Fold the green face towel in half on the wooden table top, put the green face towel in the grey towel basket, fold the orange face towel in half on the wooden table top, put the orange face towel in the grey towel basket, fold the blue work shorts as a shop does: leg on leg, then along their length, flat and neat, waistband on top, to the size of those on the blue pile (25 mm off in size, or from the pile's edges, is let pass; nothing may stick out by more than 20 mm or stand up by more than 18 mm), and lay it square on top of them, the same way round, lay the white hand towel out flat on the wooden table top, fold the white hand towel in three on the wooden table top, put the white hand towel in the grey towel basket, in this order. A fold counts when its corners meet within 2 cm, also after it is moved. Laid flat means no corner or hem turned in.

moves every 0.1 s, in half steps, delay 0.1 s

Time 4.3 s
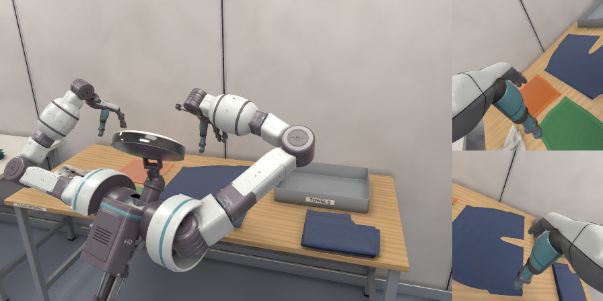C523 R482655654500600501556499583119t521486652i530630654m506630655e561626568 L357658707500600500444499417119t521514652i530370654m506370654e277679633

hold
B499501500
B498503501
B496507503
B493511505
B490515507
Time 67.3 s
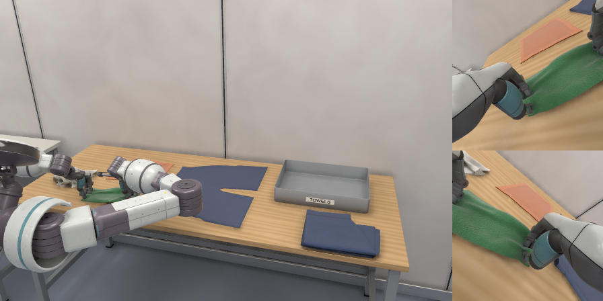C523 R377736679501600504513496599014t522544651i530577653m506580653e462679575 L318737686501600503487503401019t522460652i530421654m506419654e199670653

Rt500498501 Lm500502500
Rt500501500i500498500m500498500 Lt501493498i500505499m500503500
Rt500506499i500495499m500497500 Lt501492498i500506498m500503499
Rt500507498m500497499 Lm500503499
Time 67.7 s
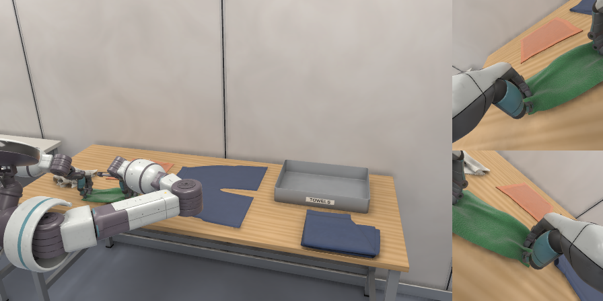C523 R377736679501600504513496599014t522544651i530577653m506579653e462679575 L318737686501600503487503401012t522455651i530425653m506422653e199670653

Rt500507498i500494498m500497499 Lt500494499
Rm500497499 Li500504499m500502500
R502506501 L500504500t500495499
Ri500494499 Lt500494498i500505499m500503500
hold
Li500505499
Rt500507498m500497500 Li500505499
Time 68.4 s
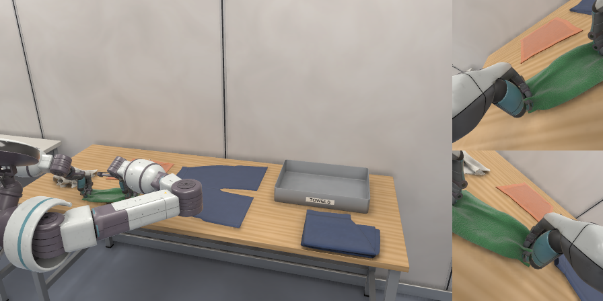C523 R377736679501600504513496599010t522546651i530575654m506577653e462679575 L318737686501600503487503401006t523453651i530427653m506425653e199670653

Lt500494498m500502499
R501508498
Ri500494498 Lm500503499
Rm500497499
hold
Li500505498
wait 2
R501494506 L501492506
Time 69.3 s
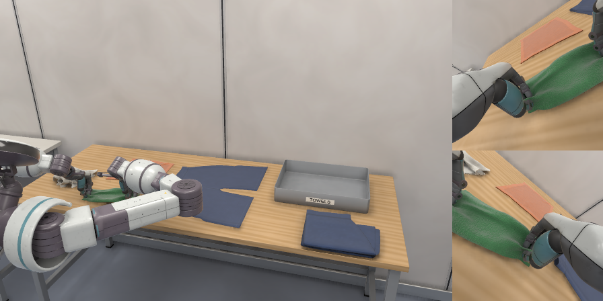C523 R377736679501600504513496599008t522547651i530574653m506576653e462679575 L318737686501600503487503401005t523453651i530428653m506426653e199670653

R503482510 L503480510
R503464517t501506499 L503462517
R503450520e495470511 L503448520e502480497
R501442523500502500500i499495499 L502442524e501478498
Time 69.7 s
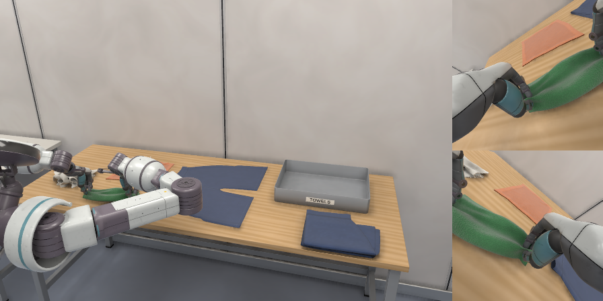C523 R377731682501600504513496599007t522547651i530573653m506576653e461678575 L319732689501600503487503401005t523452651i530428653m506427653e199667653

R500444524t500507498m500497500 L501444526500502500500e500478497
R498444526497502500500 L500444530500504500500e498478496
R500444524497504500500i500495498m500496499 L499444532497504500500e498478496
R498446526497506500500t501508498 L498446533497504500500e498478496
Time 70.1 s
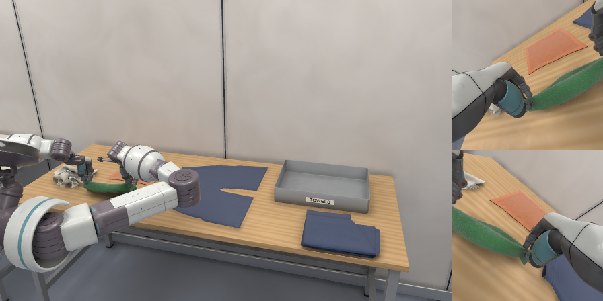C523 R377719686500600502514498599007t522547651i529572653m506576654e459671579 L319720694500600503485503401004t523452651i530428653m506427653e199663652

R497448528497504500500 L498448536497504500500e501480498
R496456529497504500500i500495499 L497456538497504500500
R496462532498504499500m500496499 L498462540497504500500
R497464535500504500500 L498464543500504500500
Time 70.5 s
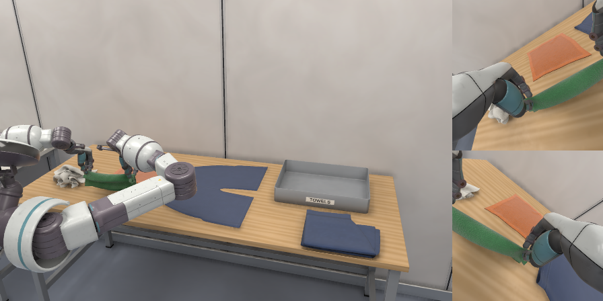C523 R376709692500600500518500598006t522547652i530571653m506575654e455666584 L318710702500600500483500402004t523452651i530428653m506427653e199659652

R497466535500504500500t501509497i500495498 L498466543501504498500
R497468535500504500500i500495498m500496499 L498468543501504498500
R497468538501504498500 L497468545e508496503
R498470540501504498500 L497470548500504500500e511500505
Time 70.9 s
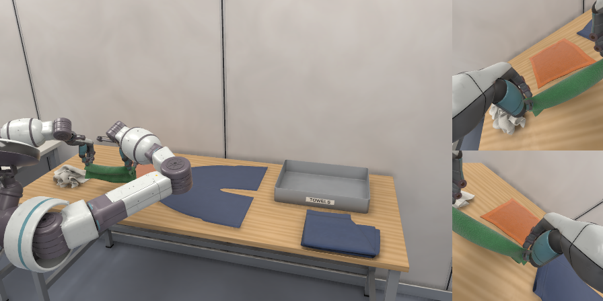C523 R376702699500600500520500598005t522547652i530571653m506574654e451663589 L318703711500600500480500402004t523452651i530428653m506427653e200656652

R497470542 L498472550500504500500
R495474544500504500500e473480527 L498472553
R496472546 L498472553503504500500
R496474546502504501500 L498474553
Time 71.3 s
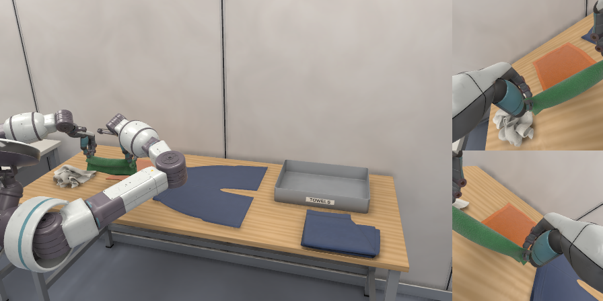C523 R375696707500600500522500597005t522547652i530571653m506574654e445659595 L317697720500600499478499402004t523452651i530428653m506427653e203655653

R496476549 L497476555500504500500
R497478552501504498500 L499476559e525498510
R495480554501504498500e461486533 L501480560501504498500e526500512
R495484554501504498500e462484532 L497484562503504500500e523504512
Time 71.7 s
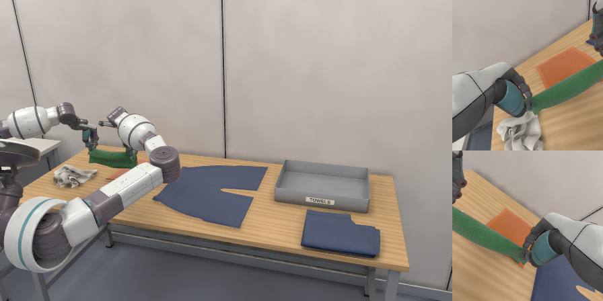C523 R374691719500600500525500597005t522547652i530571653m506574654e439657601 L317692733500600499475499403004t523452651i530428653m506427653e207653655

R496480556503504500500 L497482562
R496488556 L498488563502504501500
R496492559500504500500 L499490566
R497494555 L498494563501502498500
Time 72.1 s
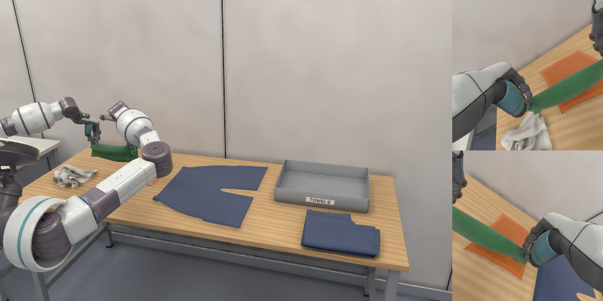C523 R373687730500600500527500596005t522547652i530571653m506574654e430655608 L316688746500600500472500404004t523452651i530428653m506427653e213653657

R496496549 L499498556501502498500e529506511
R497496538503502500500e471494519 L499498542e525508510
R498498526 L500498527
R499496512503502500500 L499496514
